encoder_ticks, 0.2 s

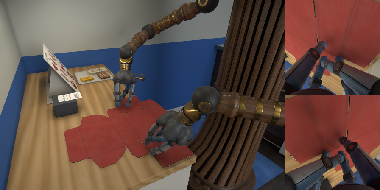R joints 68 65 -107 111 66 -55 12, 653 -193 891, 27 43 -86, 76 46 47, 0, tips 0 27 161, 32 5 189, -1 35 190, -33 7 189. L joints 68 57 -102 112 61 -62 9, 654 171 891, 27 -43 -86, -75 47 -47, 0, tips 0 -27 161, 32 -5 190, -1 -35 190, -31 -6 189. Torso joints 417. Base. Camera 950 608 1382, -41 -79 -46, -89 46 1
2822,2782,836,3314,2793,1423,2183,0,0,27,161,32,5,189,-1,35,190,-33,7,189,2823,2694,889,3317,2746,1345,2153,0,0,-27,161,32,-5,190,-1,-35,190,-31,-6,189,417,0,0,2048

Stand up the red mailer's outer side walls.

2853,2779,814,3354,2784,1412,2197,0,0,28,160,32,5,190,-1,33,190,-32,-8,189,2858,2689,862,3355,2739,1332,2165,0,0,-29,159,32,-5,190,-1,-33,189,-33,7,189,416,0,0,2048
